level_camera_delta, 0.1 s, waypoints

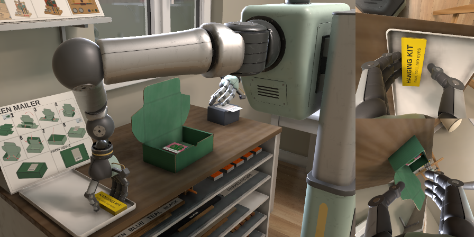R 160 430 1425, -57 47 -67, 50 -45 -74, 43, tips 0 -31 145, 23 30 147, 0 30 147, -23 30 147. L -214 577 901, 0 100 -1, -65 -1 -76, 55, tips 0 37 145, 23 -36 146, 0 -36 146, -23 -36 146. Base. Camera 1382, 0 34 94, 100 1 0

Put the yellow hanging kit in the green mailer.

R500500500t500500500i500499500m500499500r500500500 L501504502500501501499t500500500i500500500m500500500r500500500 B500500500
